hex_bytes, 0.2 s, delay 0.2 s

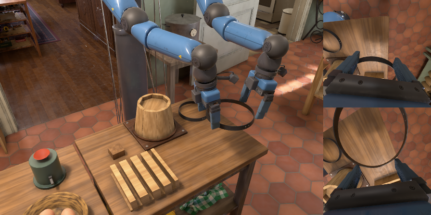R 154 542 719, 15 99 5, 29 0 -96, 94. L 313 541 767, -16 99 -5, 29 0 -96, 94. Base. Camera 743, 0 58 82, 100 1 0

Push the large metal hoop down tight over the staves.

7E07D47F88017FD8140007D77DA800800800800000800800800
